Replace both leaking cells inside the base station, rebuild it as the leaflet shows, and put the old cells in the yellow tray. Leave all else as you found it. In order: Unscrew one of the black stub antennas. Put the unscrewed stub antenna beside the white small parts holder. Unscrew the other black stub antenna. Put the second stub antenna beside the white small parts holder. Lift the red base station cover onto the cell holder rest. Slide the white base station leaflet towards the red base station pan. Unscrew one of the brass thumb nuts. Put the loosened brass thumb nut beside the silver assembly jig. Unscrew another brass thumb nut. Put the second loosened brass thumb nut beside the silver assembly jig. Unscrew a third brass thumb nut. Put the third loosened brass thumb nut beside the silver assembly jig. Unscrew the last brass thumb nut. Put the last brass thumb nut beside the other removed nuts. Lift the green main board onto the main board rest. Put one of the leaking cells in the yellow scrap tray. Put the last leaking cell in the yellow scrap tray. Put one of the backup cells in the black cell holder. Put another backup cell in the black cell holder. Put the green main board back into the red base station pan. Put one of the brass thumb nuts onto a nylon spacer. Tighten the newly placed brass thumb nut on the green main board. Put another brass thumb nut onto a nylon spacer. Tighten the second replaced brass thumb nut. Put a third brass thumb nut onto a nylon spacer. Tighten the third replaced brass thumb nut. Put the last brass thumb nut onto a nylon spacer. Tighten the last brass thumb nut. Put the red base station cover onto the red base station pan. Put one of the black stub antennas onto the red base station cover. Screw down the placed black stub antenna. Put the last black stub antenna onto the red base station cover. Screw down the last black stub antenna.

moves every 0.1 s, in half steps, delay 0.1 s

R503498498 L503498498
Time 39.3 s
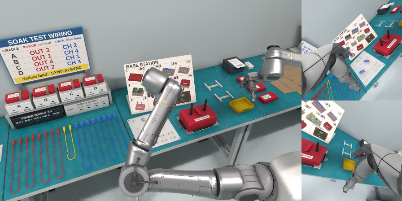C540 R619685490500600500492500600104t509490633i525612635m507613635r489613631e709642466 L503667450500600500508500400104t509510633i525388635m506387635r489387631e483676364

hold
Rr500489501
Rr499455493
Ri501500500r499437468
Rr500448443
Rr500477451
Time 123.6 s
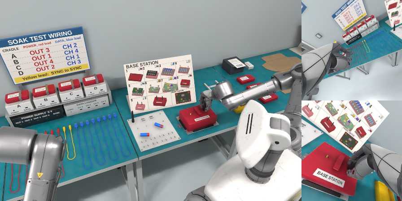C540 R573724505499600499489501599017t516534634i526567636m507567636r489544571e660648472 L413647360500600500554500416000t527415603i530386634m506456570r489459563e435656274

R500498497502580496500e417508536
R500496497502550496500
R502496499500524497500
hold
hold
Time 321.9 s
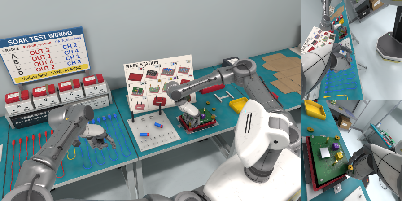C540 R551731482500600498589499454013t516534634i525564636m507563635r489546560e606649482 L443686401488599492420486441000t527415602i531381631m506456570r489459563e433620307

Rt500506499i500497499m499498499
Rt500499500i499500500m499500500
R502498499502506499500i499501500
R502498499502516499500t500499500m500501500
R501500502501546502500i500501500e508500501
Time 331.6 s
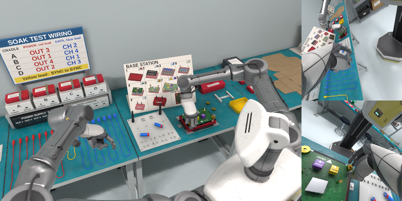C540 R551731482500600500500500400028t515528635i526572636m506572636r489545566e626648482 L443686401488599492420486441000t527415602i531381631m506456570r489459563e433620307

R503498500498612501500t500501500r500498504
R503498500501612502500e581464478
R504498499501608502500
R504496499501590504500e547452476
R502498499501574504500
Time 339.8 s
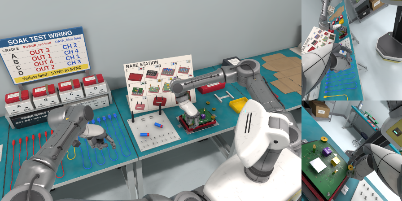C540 R551731482500600500555500416022t515531635i526568635m507569636r489547561e612650482 L443686401488599492420486441000t527415602i531381631m506456570r489459563e433620307

R506498501498612501500i500501500r500499506
R503498500501612502500r500499505e587484491
R503498500500612503500m499499499r500498504e589472484
R503496500500612503500r500499503
R504496499500612503500
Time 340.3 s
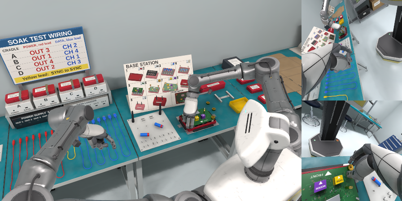C540 R551731482500600500450501414026t515530635i526572635m507572635r489543570e637644479 L443686401488599492420486441000t527415602i531381631m506456570r489459563e433620307

R503496498500598503500e559454475
R503496498501578504500
R502498499502566503500
R500500500501560502500e481428482
R500496497501548502500e478438484
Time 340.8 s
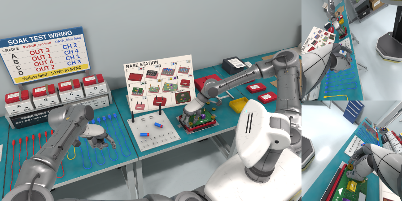C540 R551731482501600501405501467026t515530635i526572635m506571635r489544571e645633474 L443686401488599492420486441000t527415602i531381631m506456570r489459563e433620307

R501496492501536502500
R503498490500532503500
R504500495500532503500
R504500499501534502500
R502498499501532502500
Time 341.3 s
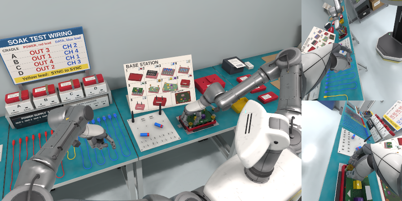C540 R551731482501600500400501503026t515530635i526572635m506571635r489544571e650633473 L443686401488599492420486441000t527415602i531381631m506456570r489459563e433620307

R500500497501544502500
R502500499500572500500e518558507
R502500499501598502500
R499498498501610502500e457544526
R499498498503612500500
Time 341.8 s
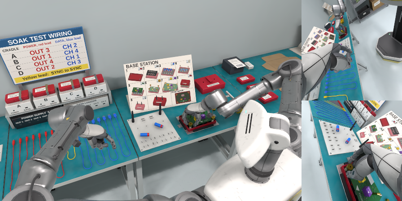C540 R551731482501600500422501563026t515530635i526572635m506571635r489544571e653649475 L443686401488599492420486441000t527415602i531381631m506456570r489459563e433620307

R499498498502612499500
R500500497502610499500e386524530
R500500497502610496500e373502525
R500498497502600496500
R500496497502574496500e416494509
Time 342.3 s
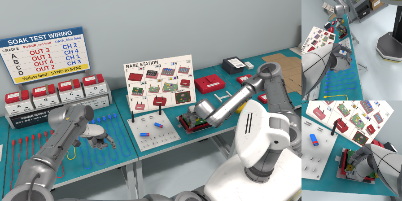C540 R551731482499600499510501599026t515530635i526572635m506571635r489544571e628653482 L443686401488599492420486441000t527415602i531381631m506456570r489459563e433620307

R502498496501544494500
R502496496499520496500
hold
Rm501501501
hold
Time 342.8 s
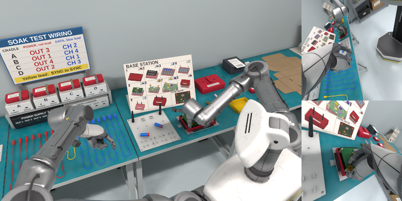C540 R551730482500600500538500592026t515530635i526572635m506571635r489544571e621653483 L443686401488599492420486441000t527415602i531381631m506456570r489459563e433620307

Rt501504500i500497500m500498500
R504500499t501506500i500495500m500494500
Rt501506500i500495500
R503500500500498500500t500501500i500495500m500495500
R503500500t500500499i500495500m500494500
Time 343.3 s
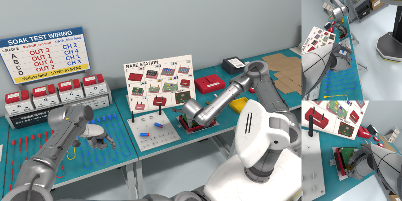C540 R551730482501600500538500593018t515532635i526566636m507566636r489544571e622653483 L443686401488599492420486441000t527415602i531381631m506456570r489459563e433620307

Ri500495500m500497500
Rt501509498i500499499m500498499
Rt502515497i499498499m499497498r500500497
R502498499500494500500t502520495i499495498m499495497
R502498499500484500500t502518495i499493498m499494497r500500497
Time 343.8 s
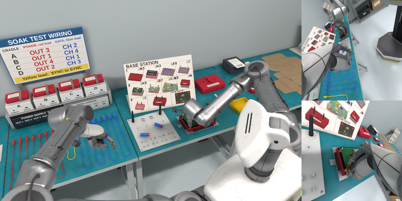C540 R551731482501600500536500593015t516534634i526565636m507564636r489544569e622653483 L443686401488599492420486441000t527415602i531381631m506456570r489459563e433620307

R503500500500468500500t501516495r500500497
R503498500501450502500t501515496i498491497m500493497r500500497
R503498500501430502500t501513496i498492497m500494497r500500497
R503500500500408500500t501515496i498491497r500501497e589492484
R503498498498394501500t501515495r500501497
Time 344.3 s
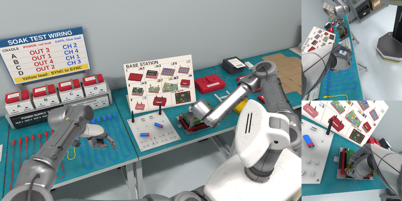C540 R551731482502600500485500599014t516535634i526566636m506564635r489544564e636652481 L443686401488599492420486441000t527415602i531381631m506456570r489459563e433620307

R503498498500388503500t501515496r500501497e607482468
R503498498500386503500t501514496
R503498498498386501500t501514496r500501498
R503500498497394502500t501514496e538454478
R503500498498410504500t500514496r500502499
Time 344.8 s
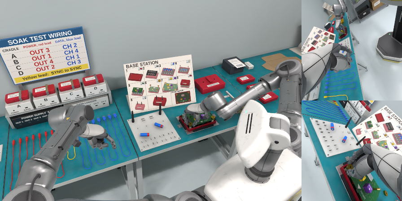C540 R551731482502600501409501541014t516535634i526566636m506564635r489546561e655644473 L443686401488599492420486441000t527415602i531381631m506456570r489459563e433620307

R502498496497424502500t500514496
R501500494498432501500t500513496
R502498496498448501500t500513496
R504498505501466502500t500513496e432432497
R502498503502474499500t500514496e481498505
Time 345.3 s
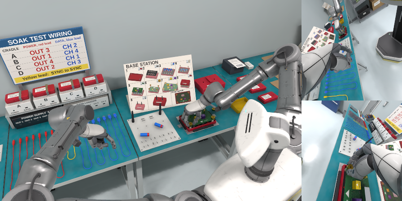C540 R551731482499600501401499489013t516535634i526566636m506564635r489547560e643624472 L443687401488599492420486441000t527415602i531381631m506456570r489459563e433620307

R504498495500472497500t500513496i498489496
R504498495499470498500t500513496m500495498
R502498496499472498500t499513496
R502498496499472498500t499513496
R503498498500466500500t499513496
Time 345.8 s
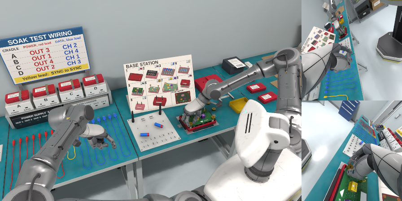C540 R551731482500600501406500467014t516535634i526566636m506564635r489547560e646632474 L443686401488599492420486441000t527415602i531381631m506456570r489459563e433620307

R503500498500438500500t499514496i498490497e480550520
R503498498500408500500t499514496
R502498496499392498500t499513496e428556531
R503500498499388498500t499514496
R503498498499388498500t499514495e400534522
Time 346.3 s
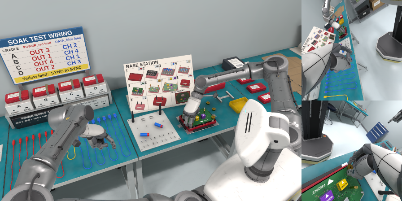C540 R551731482499600500459500409014t516535634i525566636m506564635r489547560e634646480 L443686401488599492420486441000t527415602i531381631m506456570r489459563e433620307

R503498498500388497500t499514495
R503498498502388499500t499514496e401516509
R504498499502388499500t499514496e406502502
R504498499503388498500t499515496m501497499e415494498
R504498499503390498500t498515496
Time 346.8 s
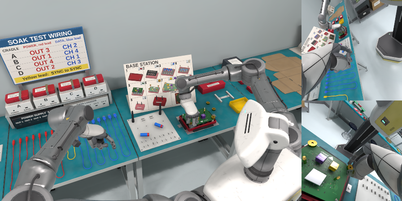C540 R551731482498600499555500417014t516534634i525565636m506563635r489547560e612649482 L443686401488599492420486441000t527415602i531381631m506456570r489459563e433620307

R504498502503410498500t498515496e449500496
R504500502502434499500t498515496
R504498502502464499500t498515496
Rt498515495
Rt498516495
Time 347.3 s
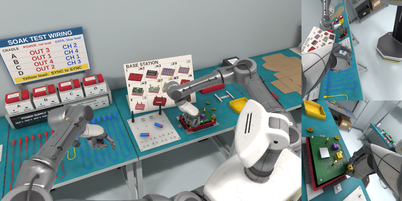C540 R551731482500600499589500454014t516534635i525565635m507563635r489547560e606649482 L443686401488599492420486441000t527415602i531381631m506456570r489459563e433620307

Rt498516495
R503498500500500500500t498515496
Rt498515496
Rt498515496
Rt498515495
Rt498513496i499493497
Rt499505499i500497499m500499500
R503500500501504502500t500499500i500501500m500501500
R503498500503510500500
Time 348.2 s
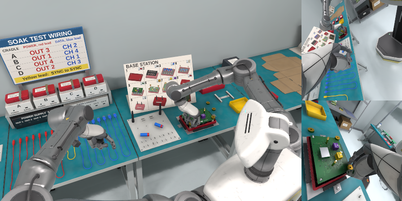C540 R551731482500600499589499455015t516533635i526566635m507564635r489547560e606649482 L443686401488599492420486441000t527415602i531381631m506456570r489459563e433620307

R503498500502518499500t500499500m500501500
R503500500500546500500i500501500m500501500
R504500499500580503500t500498500i500502500m500502500e528502504
R504500499500602503500t499496499i500505500m500507499r500499502
R504498499500606500500m500507499r500497506
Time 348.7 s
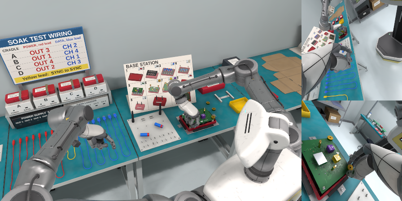C540 R551731482500600500570500428020t515531635i525567636m507566635r489547560e609649482 L443687401488599492420486441000t527415602i531381631m506456570r489459563e433620307

R503498500498606501500t500499500m500504500r500497507e566494500
R502498499498606501500t500501500r500498507
R502496499500608503500r500499505
R504498499500608503500e589480487
R504498499500608503500r500500502
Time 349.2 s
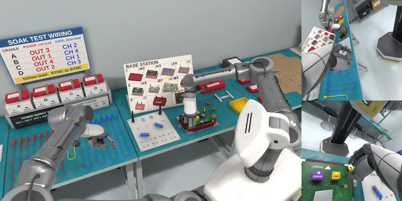C540 R551731482500600501473501404027t515529634i525571636m507572635r489543570e631645481 L443686401488599492420486441000t527415602i531381631m506456570r489459563e433620307

R502498499500606503500e576462477
R502498499500604503500
R503498500502600503500e539434472
R500496497501582504500
R499494496501554504500
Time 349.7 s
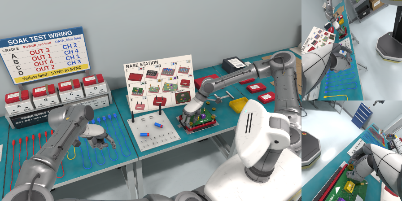C540 R551731482502600501407502462026t515529634i525571636m507572635r489543571e644631474 L443686401488599492420486441000t527415602i531381631m506456570r489459563e433620307

R499498498501536504500
R500498497501530502500e456438486
R501498489498526501500
R503498490498526501500
R507500499501530502500
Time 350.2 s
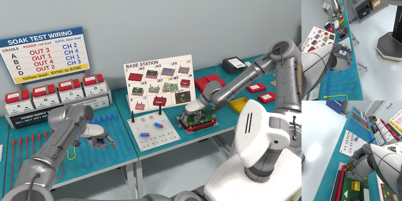C540 R551731481501600500400501492026t515529634i525571636m507572635r489543571e645627472 L443687401488599492420486441000t527415602i531381631m506456570r489459563e433620307

R507498502501536502500
R502500499501558502500
R500500500501582502500
R501498502502596503500
R500496500502600503500e472550519
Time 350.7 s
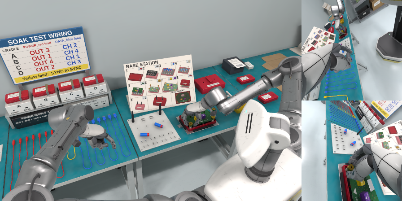C540 R551731482502600500406502535026t515529634i525571636m507572635r489543571e655644473 L443686401488599492420486441000t527415602i531381631m506456570r489459563e433620307

R499498498501582502500
R499498498501554502500
R500498497502528499500
hold
hold
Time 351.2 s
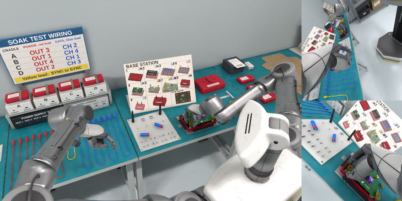C540 R551730482500600501444500583026t515529634i525571636m507572635r489543571e649651477 L443686401488599492420486441000t527415602i531381631m506456570r489459563e433621307

hold
hold
Rt500501500i500498500m499499500
R500498497t501505500i500495500m499496500
R500498497500498500500i500495500m500496500
Rt501504500i500494500m500496500
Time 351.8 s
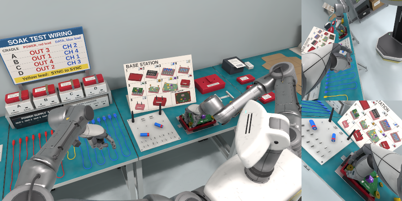C540 R551730482501600501444500583019t516533634i525567636m507569635r489543571e649651477 L443686401488599492420486441000t527415602i531381631m506456570r489459563e433621307

Rt501504500i500494500m500496500
Rt500499500i500499500m500495500
Rt500504499i500497499m500498499
R503500498500496500500t501510497i499495498m500497498r500500497
R503500498500486500500t501511497
R503498498500474500500t501509497r500500497
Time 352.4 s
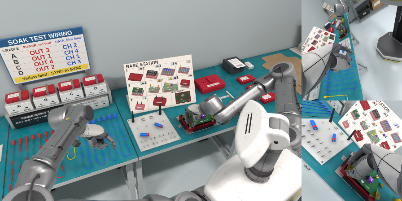C540 R551730482501600501441500581015t516535634i526565636m507567635r489543570e650651477 L443686401488599492420486441000t527415602i531381631m506456570r489459563e433621307

R502498499500456500500t501509497i499494498m500495498r500500497e527484489
R503498500498436501500t501510498r500500497
R503498498498416501500t501511497i499493498m500494498r500500497
R503498498498406501500t501513497r500501497e503446488
R502498499500426503500t501513496i498492497m500493497r500501497
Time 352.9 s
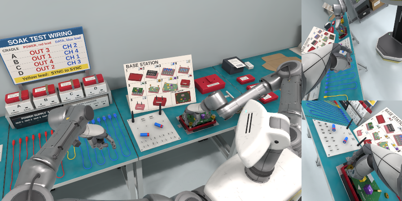C540 R551731481501600501408501539014t516536634i526564636m507567635r489543565e656643473 L443686401488599492420486441000t527415602i531381631m506456570r489459563e433620307

R500498500500454503500t501513496r500501497
R500498500500470500500t501513496
R500498500500472500500t501514496i499493498m499494498r500501498
R502498499500472500500t501514496
R502498499500472500500t501514496r500502499e432424497
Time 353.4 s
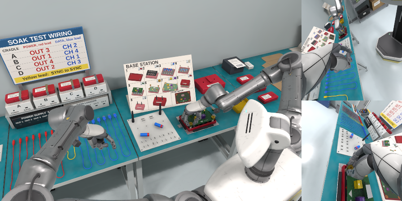C540 R551730482500600501400500501014t516535634i526564635m507566635r489545561e649632473 L443686401488599492420486441000t527415602i531381631m506456570r489459563e433620307

R500498503502474499500t501513496e435436497
R500498503502470499500t501513496
R502500499500458497500t501513496
R502498496499448498500t501513496i498492497
R503498498499444498500t501513496
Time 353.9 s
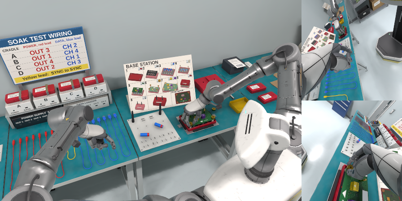C540 R551730482500600501405500470013t516536634i526564636m506566635r489547560e645632474 L443686401488599493420486441000t527415602i531381631m506456570r489459563e433620307

R500498497499430498500t501513496e477556523
R500498497499410498500t501513496
R499498496497398500500t500513496e429554530
R500498497497394500500t500513496
R500498497499394498500t500513496e403534522
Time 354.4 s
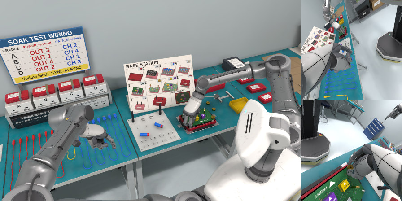C540 R551730482499600501442500419013t516536634i526564635m506566635r489547560e638643479 L443686401488599492420486441000t527415602i531381631m506456570r489459563e433620307

R502498496500392497500t500513496
R502498496500392497500t500513496e403518509
R500498497500394497500t500513496
R502498499502394496500t500514496e413502499
R503498498503394498500t500514496e426496496
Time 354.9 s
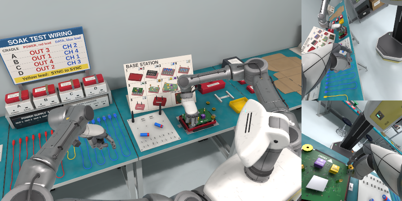C540 R551730482498600499532500405013t516535634i526564635m506565635r489547560e617649482 L443686401488599492420486441000t527415602i531381631m506456570r489459563e433620307

R502498496503406498500t500514496
R503498498502424496500t500514496e459502496
R503498498500450497500t500514496m501496499
R503498498502476499500t500514496
Rt500514496
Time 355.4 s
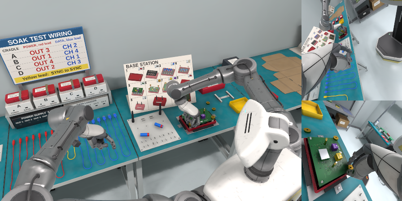C540 R551730482500600498589500454013t516535634i526564635m507565635r489547560e606648482 L443686401488599492420486441000t527415602i531381631m506456570r489459563e433620307

Rt500514496
Rt500514496
Rt500514496
Rt500514496
Rt500514496
Rt500514496
R504494499t500514496
R504488499t500514496
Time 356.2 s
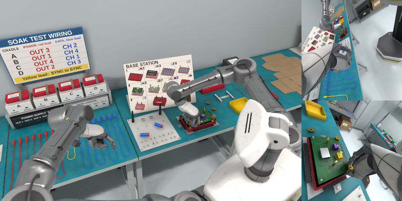C540 R551730482500600499589500454013t516535634i526564635m507566635r489547560e605648482 L443686401488599492420486441000t527415602i531381631m506456570r489459563e433620307

R504488499t500514496m500495498
Rt500512496i498494498m500496498
Rt500509497i498495498m500497498
R502498499t500509497
R502498499t500509497i498494498
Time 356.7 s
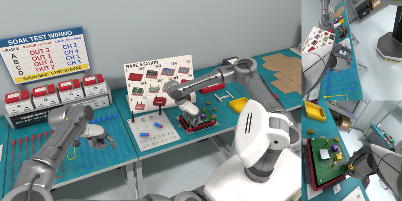C540 R551729482500600499589500454014t516535634i526564635m507566635r489547560e606647482 L443686401488599492420486441000t527415602i531381631m506456570r489459563e433620307

Rt500509498
Rt500509498
R503482500500508500500t500509497
R503456500500518500500t500510497m500497499
R516448505503542500500t500510497e526468498
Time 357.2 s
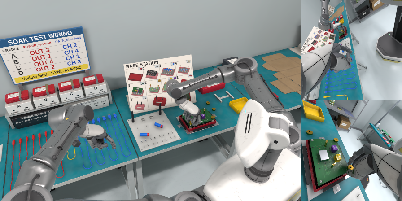C540 R551725482500600499586500449014t516535634i526565635m507566635r489547560e607645481 L443686401488599492420486441000t527415602i531381631m506456570r489459563e433620307

R538458513503572500500t500509497e557472499
R558476523500590500500t500511497i499493498m500496499e583484499
R569490527498596501500t500512497i499492498m500495499e596492497
R572498528498598501500t500513496m500494498e607494491
R569500527498600501500t500513496e609494484
